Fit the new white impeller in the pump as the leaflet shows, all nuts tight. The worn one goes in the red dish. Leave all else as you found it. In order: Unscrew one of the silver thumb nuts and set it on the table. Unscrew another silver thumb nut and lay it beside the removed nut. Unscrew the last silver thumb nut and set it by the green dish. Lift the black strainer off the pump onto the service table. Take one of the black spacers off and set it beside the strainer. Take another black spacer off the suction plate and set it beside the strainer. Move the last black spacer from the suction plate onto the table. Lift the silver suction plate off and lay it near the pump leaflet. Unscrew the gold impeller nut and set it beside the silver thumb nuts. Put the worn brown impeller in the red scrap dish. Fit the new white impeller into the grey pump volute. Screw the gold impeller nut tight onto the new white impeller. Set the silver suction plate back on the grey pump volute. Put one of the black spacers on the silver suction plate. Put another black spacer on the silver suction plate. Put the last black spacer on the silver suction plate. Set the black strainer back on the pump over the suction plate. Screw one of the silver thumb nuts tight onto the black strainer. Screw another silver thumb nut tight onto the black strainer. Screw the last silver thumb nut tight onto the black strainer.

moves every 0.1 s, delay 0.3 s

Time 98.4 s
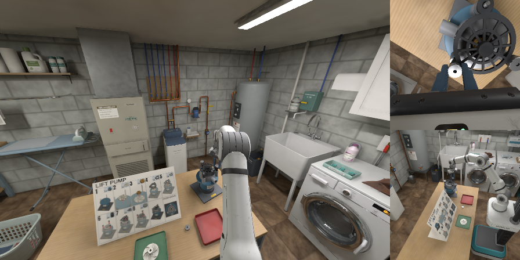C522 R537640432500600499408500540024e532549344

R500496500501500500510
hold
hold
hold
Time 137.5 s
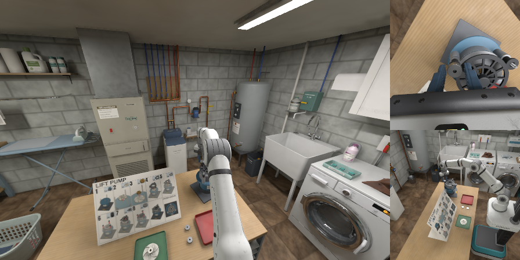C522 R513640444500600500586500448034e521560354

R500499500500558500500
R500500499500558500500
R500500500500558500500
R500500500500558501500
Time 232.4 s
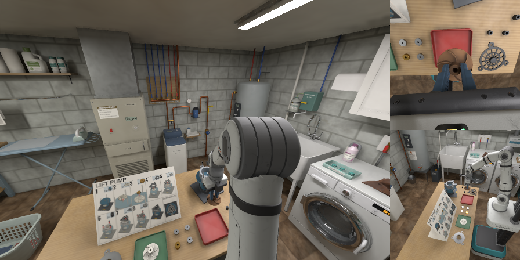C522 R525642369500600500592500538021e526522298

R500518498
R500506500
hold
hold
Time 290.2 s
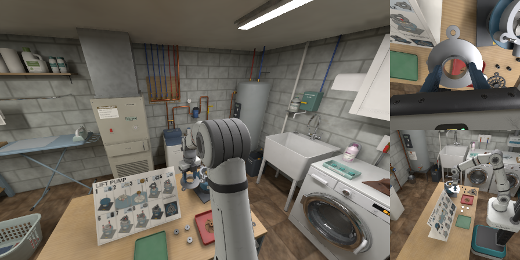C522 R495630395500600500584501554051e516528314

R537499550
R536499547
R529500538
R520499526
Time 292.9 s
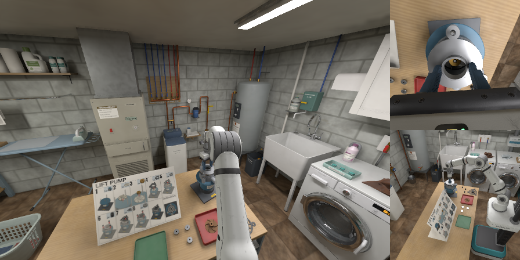C522 R521642431500600500582500557051e525549344

R500501500
hold
hold
R500500500500500500510
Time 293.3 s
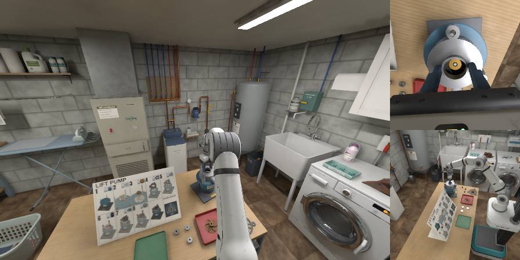C522 R521646431500600500582500557051e525550346

R500499499500500500509
hold
hold
hold
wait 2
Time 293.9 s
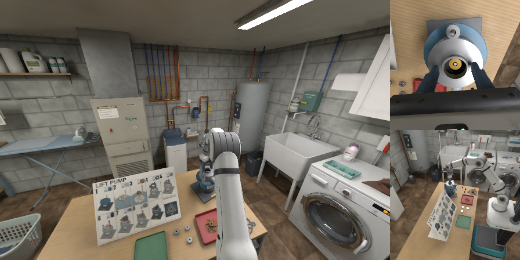C522 R521646431500600500582500557060e525550345

hold
R500487500
R501475500
R505469498
R511474494500500500473
R525484488
R539494482
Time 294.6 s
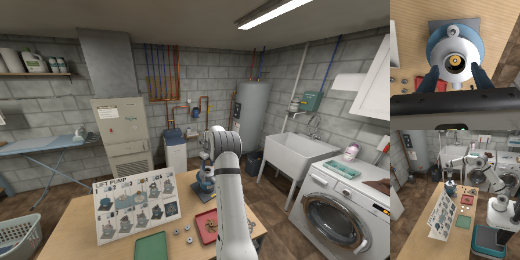C522 R521639431500600500582500557060e525548344

R550499477500501500500
R554501474
R554508474
R551517476500501499500
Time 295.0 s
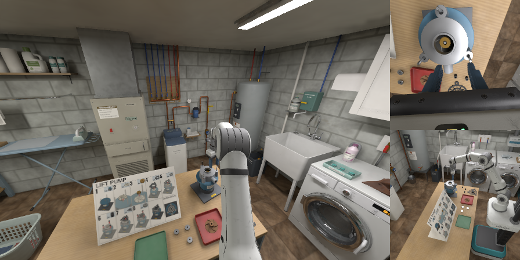C522 R534634426500600500582500557042e529544339

R541533481
R530546486500501500500
R522555490500501500500
R519557492
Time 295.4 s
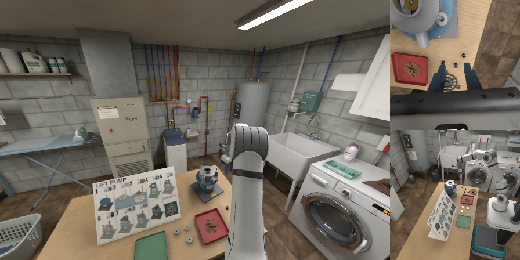C522 R555639416500600500583500555033e538540333

R515557493500501499500
R510554494
R505544497
R502531499500501500500
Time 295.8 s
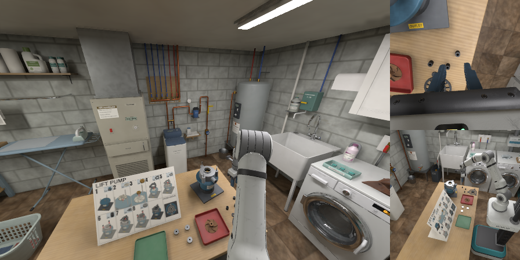C522 R565661411500600500584500554033e545545338

R501515500
R500504500
hold
hold
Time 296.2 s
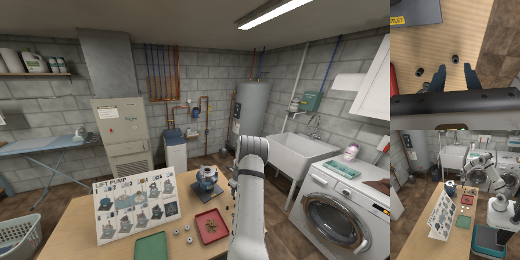C522 R567678410500600500585500553033e549554346

R500511500
R500521500
R500526500
R500522501
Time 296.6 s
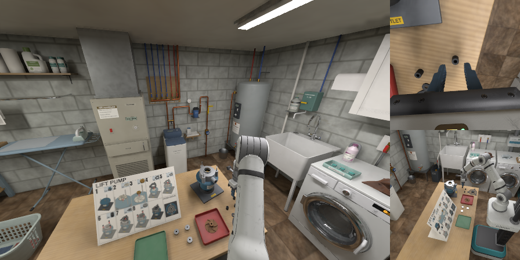C522 R567679410500600500585500553033e549554346

R499514500
hold
hold
R500499499500500500466
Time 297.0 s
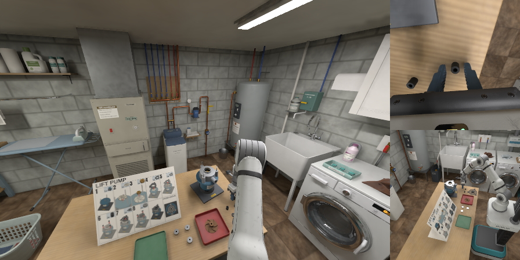C522 R567688410500600500585500553033e550560350

hold
hold
hold
hold
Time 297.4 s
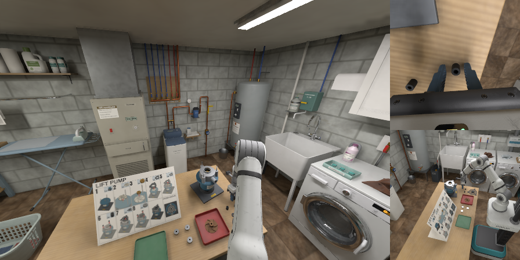C522 R566689410500600500585500553030e550560351

hold
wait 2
R500487500
R500474500
R499461501
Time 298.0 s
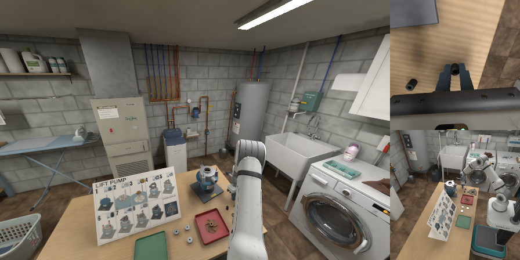C522 R566689410500600500585500553015e550560351

R497455502
R494448505
R490444506
R488442507
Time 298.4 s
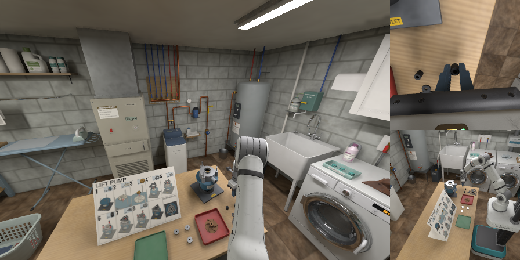C522 R566677411500600500585500553015e549555347

R487442508
R486442509
R483445511
R473455517
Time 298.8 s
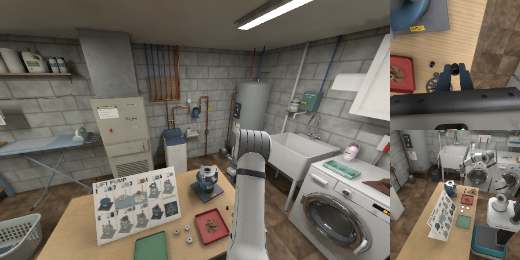C522 R562654413500600500585500553015e544545338

R463467524
R455482530
R451494532
R449501533
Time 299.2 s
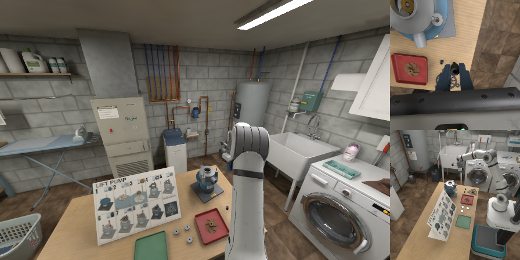C522 R553633419500600500585500553015e539540333

R449501533
R451500532
R454500529
R463500523
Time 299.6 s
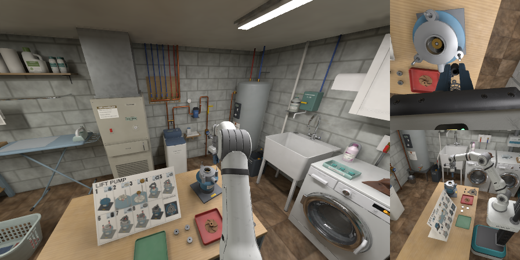C522 R532630432501600500585500553014e531545341

R474500516
R488500508
R496500503
hold
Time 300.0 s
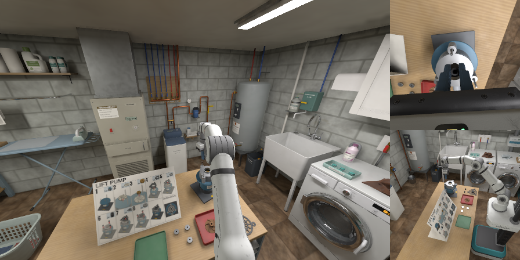C522 R515630443501600500585500553014e523555350

R500499500500499500500
hold
hold
hold
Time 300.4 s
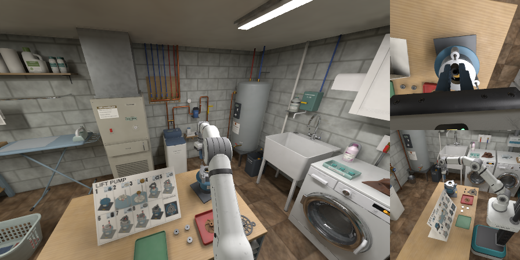C522 R513630444500600500585500553014e521558352

hold
R501500500
hold
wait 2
R500510499
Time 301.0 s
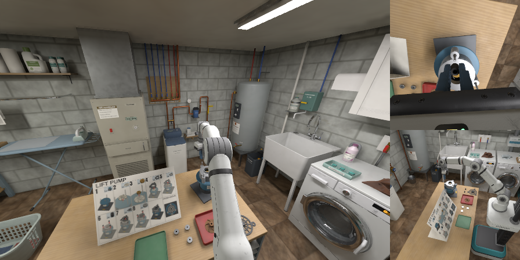C522 R513630444500600500584500554014e521558352

R500519499
R500520500
R500516500
R500518500
R500522500
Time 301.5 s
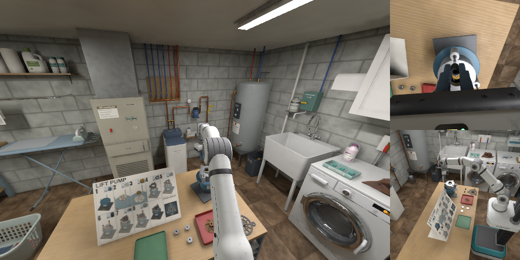C522 R513634444500600500584500554014e521559353

R500522500
R500517500
R501509499
hold
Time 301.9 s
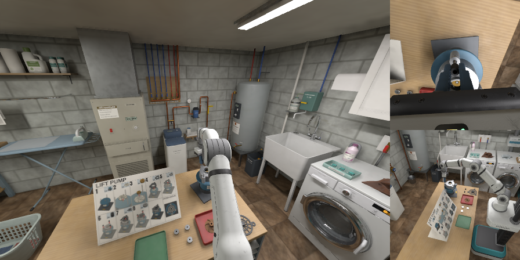C522 R513642444500600500584500554014e521561354

hold
R501500500500500500512
hold
hold
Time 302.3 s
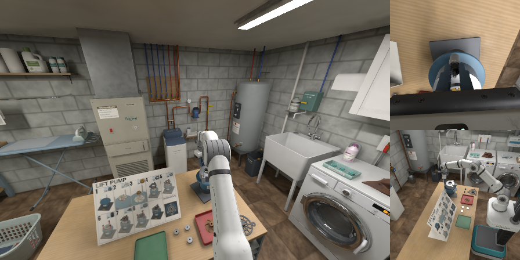C522 R513647444500600500584500554014e521562355

R500499500
hold
hold
hold
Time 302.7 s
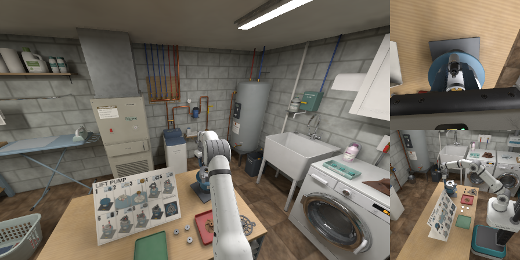C522 R513647444500600500584500554026e521562355

R500486500
R501473499
R504467496
R509472490500500500508
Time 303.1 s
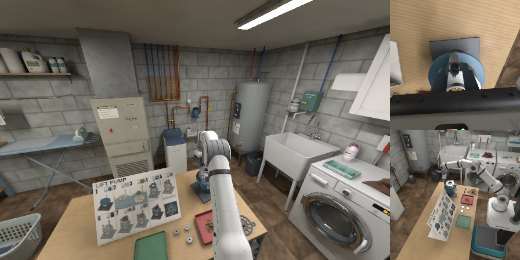C522 R513646444500600500584500554026e521562355

R521483480
R534494468
R543499460
R546499457
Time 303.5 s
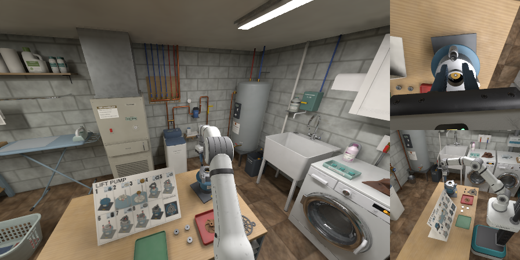C522 R515634442500600500584500554028e522557351

R546499456
R547501456
R546508457
R543517459
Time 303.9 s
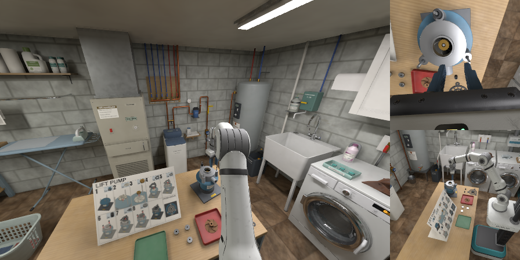C522 R533634426500600500584500554034e529544340

R536532466
R530544472
R525553477
R522556480
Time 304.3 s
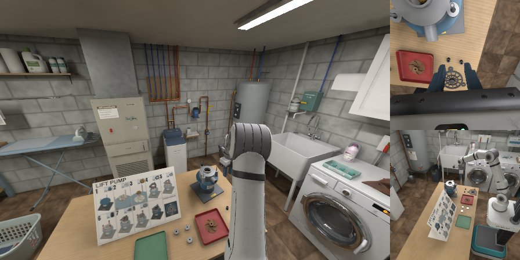C522 R552639408500600500584500554034e537536328

R518557483
R513555488
R507545493
R503533497
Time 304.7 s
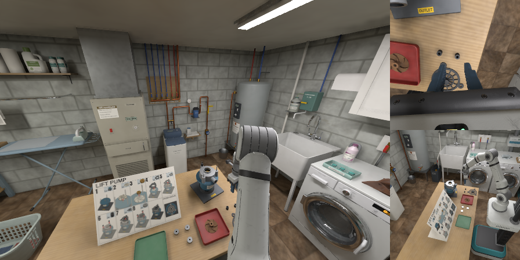C522 R562661399500600500584500554034e543539331

R501516499
R500505500
hold
R500500500500501500500
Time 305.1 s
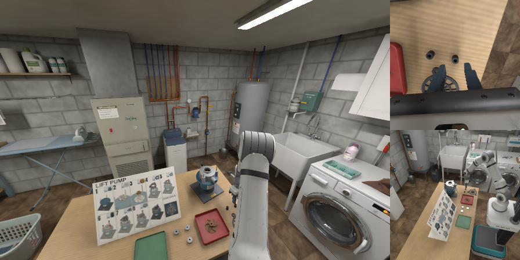C522 R565678396500600500584500554034e548547339

hold
hold
R500510500
R500520500
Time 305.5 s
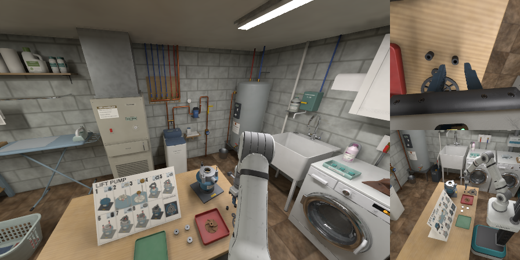C522 R565679396500600500585500553034e548548340

R500526501
R500523501
R500513500
R500504500
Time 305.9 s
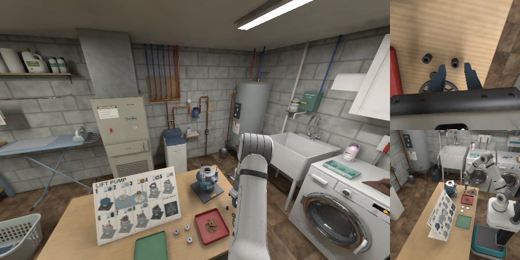C522 R565684396500600500585500553034e549550342

hold
R500500500500500500466
hold
hold
hold
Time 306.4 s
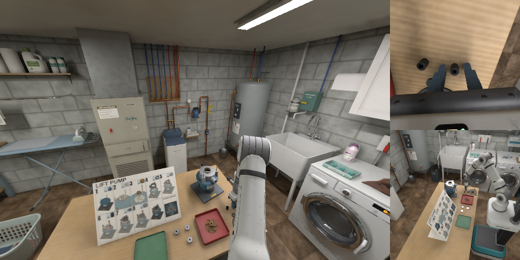C522 R565689397500600500585500553034e550554345

hold
hold
hold
hold
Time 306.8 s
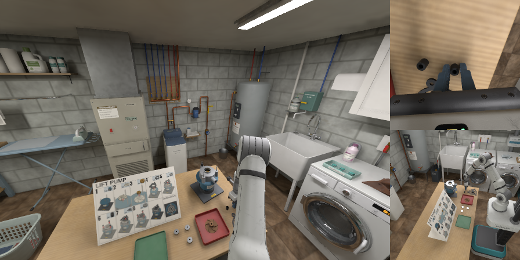C522 R565689397500600500585500553016e550554345

R500487499
R499473500
R498460502
R496454504
R493448510
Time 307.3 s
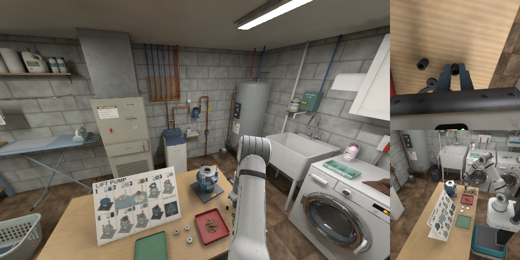C522 R565687396500600500585500553015e550553344

R489444514
R487442517
R486443518
R485444520
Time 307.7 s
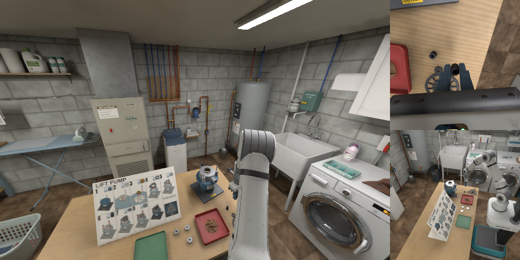C522 R563669399500600500585500553015e546543336

R483447522
R477456529
R472467537
R467482544
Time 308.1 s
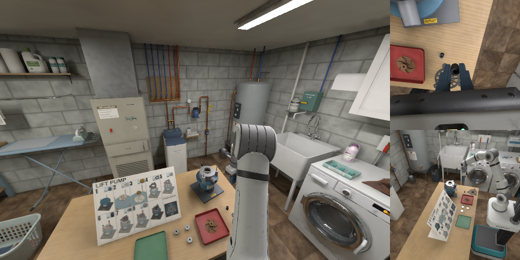C522 R558645406500600500585500553015e540537329

R466494544
R472500536
R481500525
R491500513
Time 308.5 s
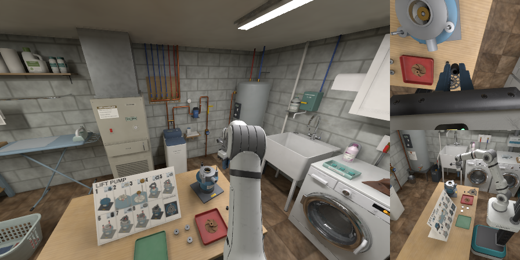C522 R546630421500600500585500553015e535540334

hold
hold
hold
R500500500500499500500
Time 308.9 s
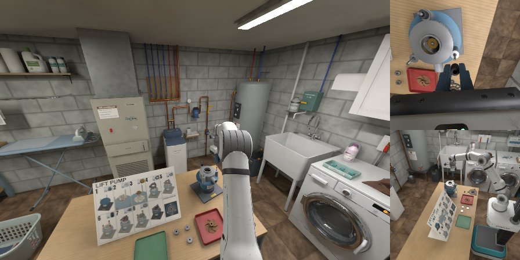C522 R537630432500600500585500553015e532547342

R500501500
R500510500
R500518499
R500520500
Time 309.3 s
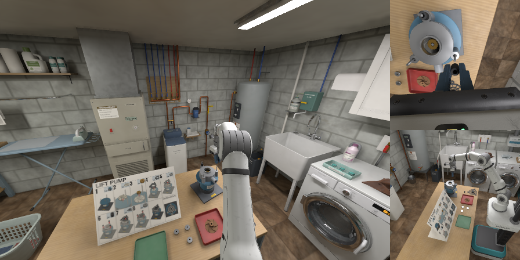C522 R537630432500600500584500554015e532547342

R500516500
R500518500
R500521500
R500522500
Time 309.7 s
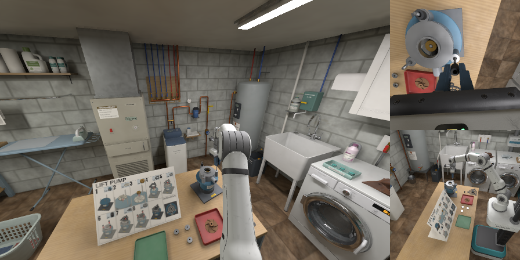C522 R537636432500600500584500554015e532548343

R500517500
R500509499
hold
hold
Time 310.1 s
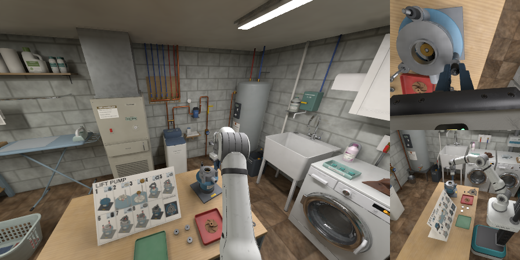C522 R537644432500600500584500554015e532550346

hold
R500500500500500500511
hold
hold
hold
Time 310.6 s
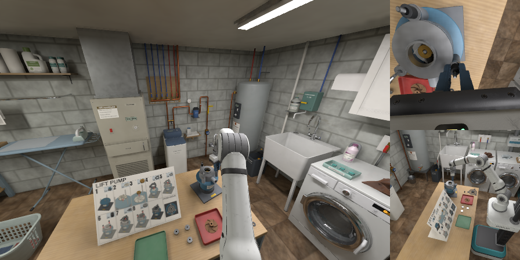C522 R537646432500600500584500554015e532551346

hold
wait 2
R500485500
R501472499
R502467494
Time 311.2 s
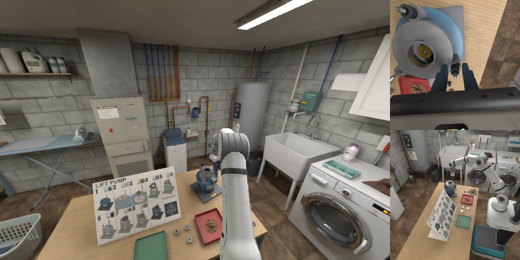C522 R537647432500600500584500554026e532551346

R505474486500500500508
R510484471
R515494455
R518503444
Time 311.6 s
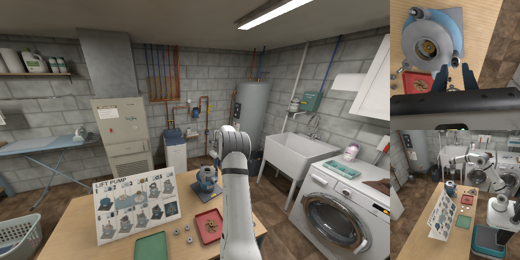C522 R538638431500600500584500554026e532548343

R519512443
R516529452
R513544462
R510555472
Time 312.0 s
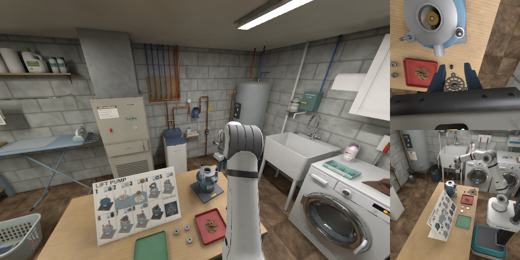C522 R543634415500600501584500554034e534537330

R507559479
R505561484
R504558488
R503547493
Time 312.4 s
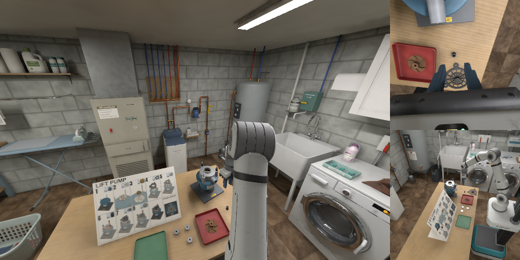C522 R549651398500600500584500554034e537534325

R501533497
R500517499
hold
hold
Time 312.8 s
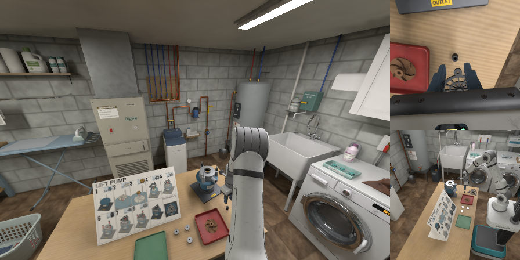C522 R551674392500600500584500554034e540542336

hold
R500510501
R500521501
R500526500
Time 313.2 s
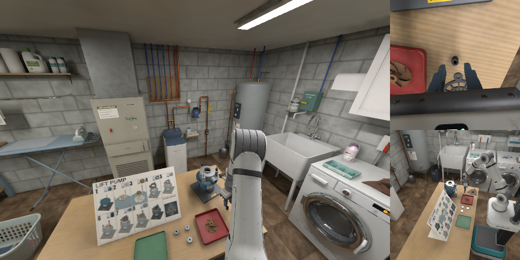C522 R551679392500600500584500554034e541544338

R500522500
R500513500
R500505500
hold
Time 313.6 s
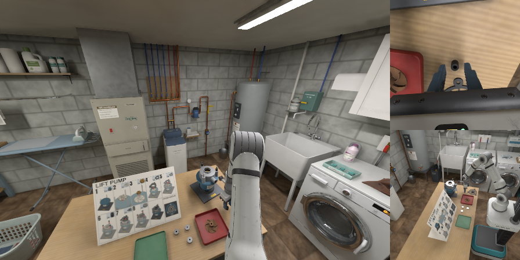C522 R551686392500600500584500554034e542548342

R500499500500501500466
hold
R500500500500500500500
hold
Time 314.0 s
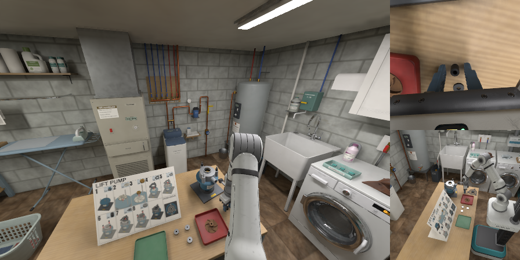C522 R551689393500600500584500554034e542551345

hold
hold
hold
hold
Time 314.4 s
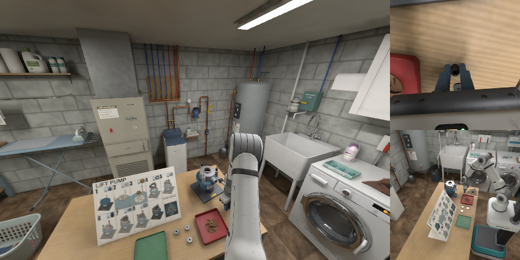C522 R551689393500600500584500554015e542551345

R500486500
R500472500
R498458501
R496451502
R493444505
